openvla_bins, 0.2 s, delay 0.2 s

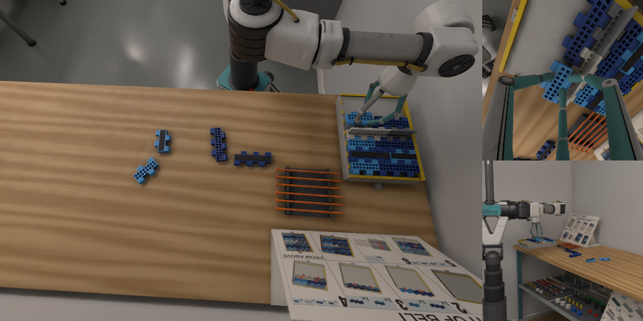R 383 -128 687, 0 43 90, -5 90 -43, 24, tips 0 -24 199, 14 9 199, -13 8 199. Base. Camera 682, 0 -34 -94

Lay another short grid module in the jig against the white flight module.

130 129 131 123 127 129 14 128 128 128 129 128 128 127 129 128 128 128 128
